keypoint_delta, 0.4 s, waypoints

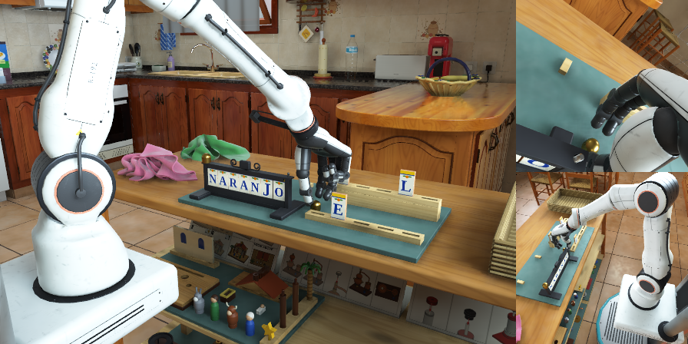R 142 373 1044, 1 100 0, 68 0 73, 37, tips 21 37 176, 33 95 178, 9 95 178, -14 57 94, -30 56 84. Camera 425, 0 29 96, 100 1 0

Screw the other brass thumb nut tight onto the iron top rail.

R500517499503499503497499497t500500500i500500500m500500500r500500500l500500500
